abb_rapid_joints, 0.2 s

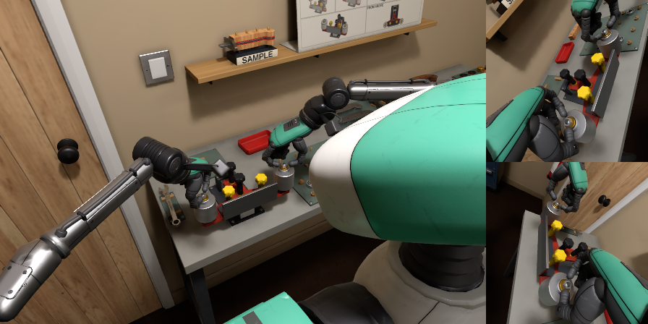R joints 121 56 -104 114 105 -53 -3, 474 -89 132, 1 0 -100, 50 86 0, 10, tips 18 29 106, 18 65 108, 7 43 74, -10 41 66, -21 39 59. L joints 123 63 -105 121 92 -56 19, 476 136 133, 0 0 -100, -76 65 0, 10, tips 18 -29 106, 18 -64 108, 6 -43 74, -10 -40 66, -22 -39 59. Torso joints 220. Base. Camera -24 263 627, 71 -34 -62, -46 -88 -5
T_ROB_R: MoveAbsJ [121.2,55.6,-103.6,114.4,104.8,-52.5,-3.2], vmax, fine, tool0;
T_ROB_R: g_MoveTo 10.0;
T_ROB_R: Set_thumb [17.6,29.0,106.4];
T_ROB_R: Set_index [18.0,65.0,108.0];
T_ROB_R: Set_middle [6.6,43.1,74.0];
T_ROB_R: Set_ring [-9.7,40.5,66.1];
T_ROB_R: Set_little [-21.0,39.2,59.3];
T_ROB_L: MoveAbsJ [123.4,63.4,-104.6,120.6,91.7,-55.7,18.8], vmax, fine, tool0;
T_ROB_L: g_MoveTo 9.7;
T_ROB_L: Set_thumb [17.7,-29.2,105.7];
T_ROB_L: Set_index [17.9,-64.5,107.5];
T_ROB_L: Set_middle [6.1,-43.3,74.2];
T_ROB_L: Set_ring [-10.4,-40.1,66.1];
T_ROB_L: Set_little [-21.8,-39.3,59.1];
Set_torso [220.4];
Set_base [0.0,0.0,0.0];

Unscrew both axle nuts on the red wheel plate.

T_ROB_R: MoveAbsJ [127.3,55.2,-108.5,121.8,86.2,-53.7,33.8], vmax, fine, tool0;
T_ROB_R: g_MoveTo 10.1;
T_ROB_R: Set_index [18.2,65.4,108.0];
T_ROB_R: Set_middle [6.6,43.1,74.2];
T_ROB_R: Set_ring [-9.7,40.5,66.3];
T_ROB_R: Set_little [-20.7,39.2,59.2];
T_ROB_L: MoveAbsJ [117.0,62.0,-99.5,111.5,111.4,-56.9,-18.4], vmax, fine, tool0;
T_ROB_L: g_MoveTo 9.6;
T_ROB_L: Set_thumb [17.8,-29.0,105.8];
T_ROB_L: Set_index [18.3,-63.8,107.5];
T_ROB_L: Set_middle [5.8,-43.5,73.6];
T_ROB_L: Set_ring [-10.5,-39.9,66.2];
T_ROB_L: Set_little [-20.9,-39.5,59.8];
